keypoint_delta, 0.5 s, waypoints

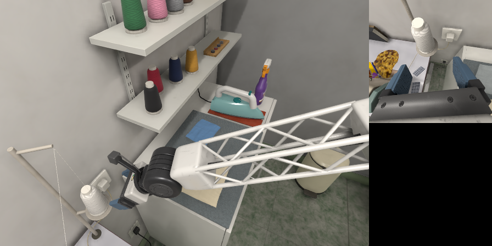R -200 543 291, -74 66 13, 15 -2 99, 84. Camera 825, -3 69 72, 100 4 0

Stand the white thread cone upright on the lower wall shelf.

R407532500497494497497498497
